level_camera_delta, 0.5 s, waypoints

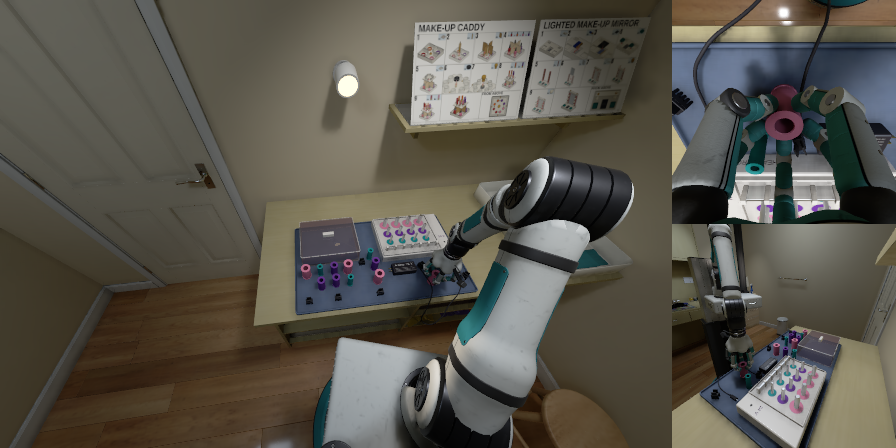R 398 800 424, 0 100 0, -69 0 73, 34, tips 0 -23 148, 24 -7 147, 15 21 148, -16 22 148, -24 -8 147. Base. Camera 869, 0 76 65, 100 0 0

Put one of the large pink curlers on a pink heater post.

R500455510500500500483t500515492i483505491m488483490r512484490l518506491 B500500500
